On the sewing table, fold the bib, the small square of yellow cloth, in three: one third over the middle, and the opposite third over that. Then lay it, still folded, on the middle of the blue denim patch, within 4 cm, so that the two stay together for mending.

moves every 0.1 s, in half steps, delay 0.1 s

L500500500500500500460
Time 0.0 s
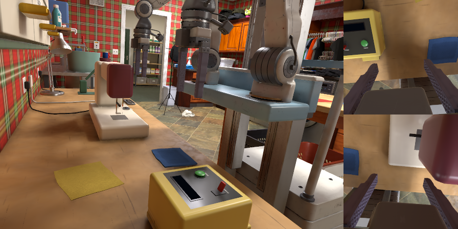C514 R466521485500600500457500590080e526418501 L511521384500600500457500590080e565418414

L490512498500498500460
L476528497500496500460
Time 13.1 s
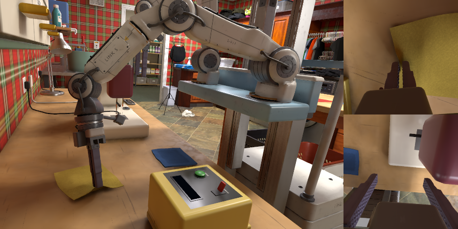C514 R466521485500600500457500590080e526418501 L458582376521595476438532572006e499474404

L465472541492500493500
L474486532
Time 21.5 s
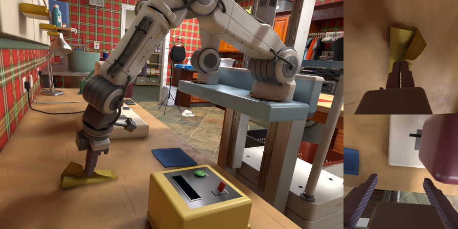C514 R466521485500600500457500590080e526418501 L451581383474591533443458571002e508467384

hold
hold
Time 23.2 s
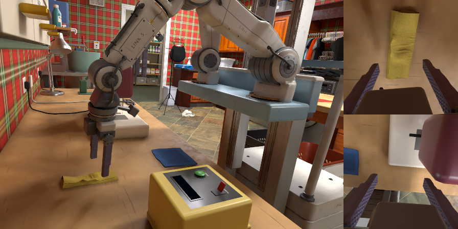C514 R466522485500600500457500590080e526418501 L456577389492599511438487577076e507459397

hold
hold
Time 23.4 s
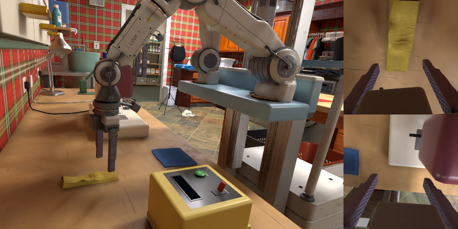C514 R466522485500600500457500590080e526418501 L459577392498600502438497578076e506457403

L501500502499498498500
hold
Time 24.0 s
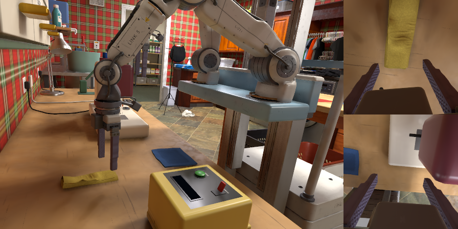C514 R466522485500600500457500590080e526418501 L459577393500600500437500578076e506457404

L517520498500534500500
L517524498500534500500
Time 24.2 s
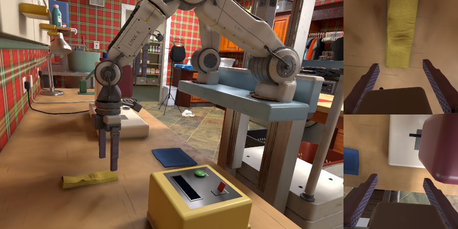C514 R466522485500600500457500590080e526418501 L460578393500600500441500581076e506458404

L512532498500526500500
L508540498
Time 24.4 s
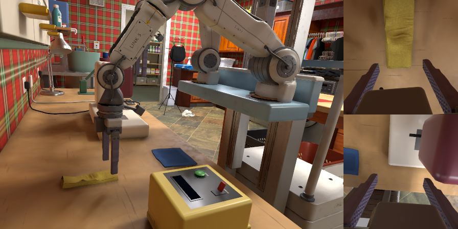C514 R466522485500600500457500590080e526418501 L462580393500600500450500587076e506458403

L504538500500506500500
L503530501
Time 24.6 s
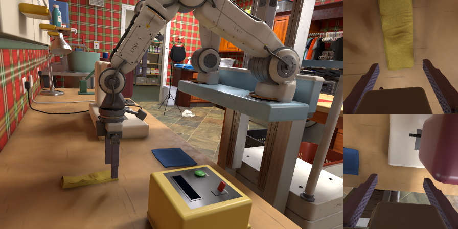C514 R466522485500600500457500590080e526418501 L462583393500600500455500589076e505460403

L500518500
hold
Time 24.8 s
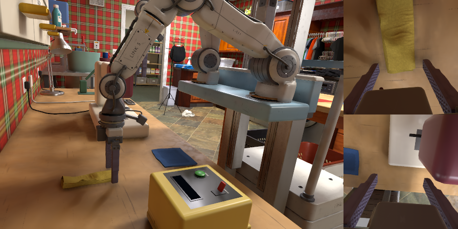C514 R466522485500600500457500590080e526418501 L463586393500600500456500590076e504463403

hold
hold
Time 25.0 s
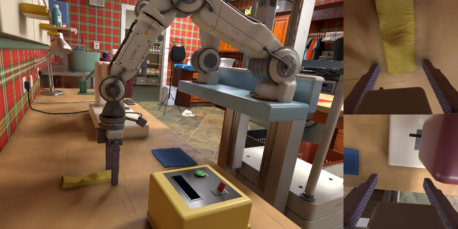C514 R466522485500600500457500590080e526418501 L463587393500600500456500590076e503463402

L500500500500500500460
L500500500500500500460
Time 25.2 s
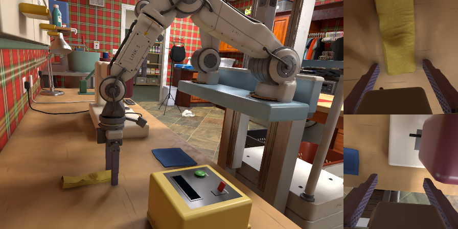C514 R466522485500600500457500590080e526418501 L463587393500600500456500590076e503463402

L500500500500500500460
L500498500500500500490
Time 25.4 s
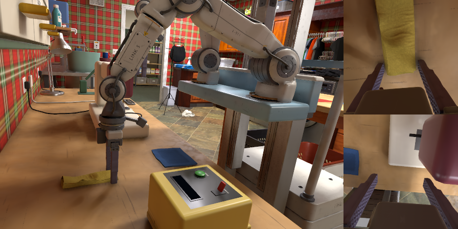C514 R466522485500600500457500590080e526418501 L463587393500600500456500590043e503463402

L500498500500500500490
L500498500500500500490
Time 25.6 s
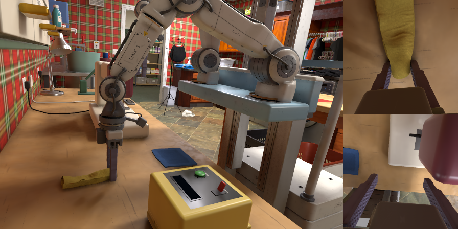C514 R466522485500600500457500590080e526418501 L463587393500600500456500590033e503463402

L500500500500500500490
L500500500500500500490
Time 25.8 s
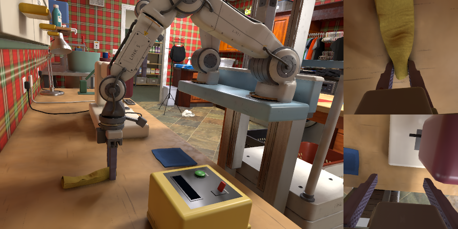C514 R466522485500600500457500590080e526418501 L463587393500600500456500590015e503463402

L500500500500500500494
hold
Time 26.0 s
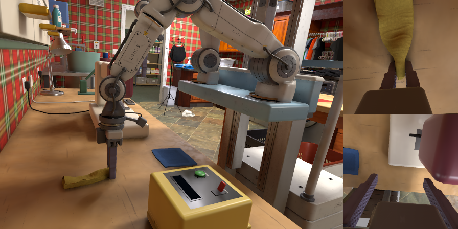C514 R466522485500600500457500590080e526418501 L463587393500600500456500590014e503463402

hold
hold
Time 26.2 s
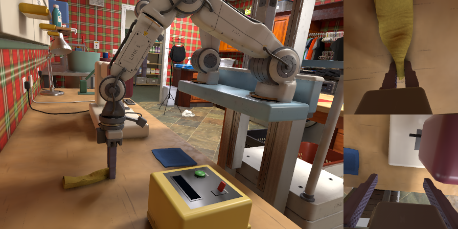C514 R466522485500600500457500590080e526418501 L463587393500600500456500590012e503463402

L515484510500494500494
L532464522500486500494
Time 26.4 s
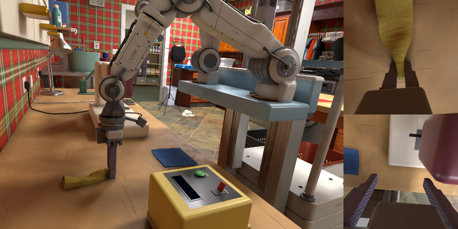C514 R466522485500600500457500590080e526418501 L463587393500600500456500590010e503463402

L554438537500478500495
L570422547500470500495
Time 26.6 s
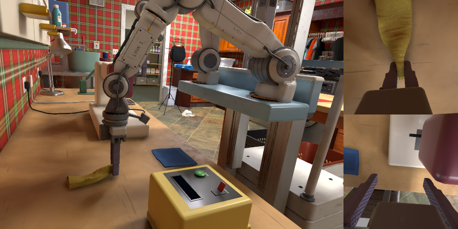C514 R466522485500600500457500590080e526418501 L466583395500600500452500588010e505460403

L579420551502464499495
L581428554502456499500
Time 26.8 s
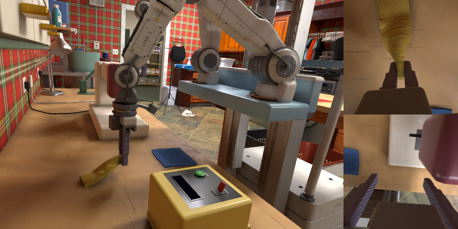C514 R466522485500600500457500590080e526418501 L473575400499600500442500581011e512449408

L577450552501444497500
L572468550499432498500
